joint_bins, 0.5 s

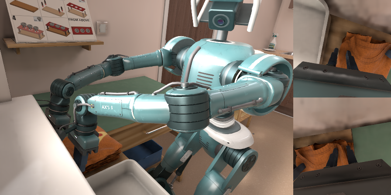R joints 78 20 -84 61 74 -69 24, 637 -106 65, 28 12 -95, 32 -95 -3, 27. L joints 91 11 -107 73 84 -72 82, 558 42 65, 19 5 -98, 31 -95 1, 26. Torso joints 356. Base. Camera 585 549 516, -40 -83 -39, -91 41 7

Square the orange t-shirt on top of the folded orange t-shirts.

128 128 128 128 128 128 128 56 128 128 128 128 128 128 128 60 128 128 128 128
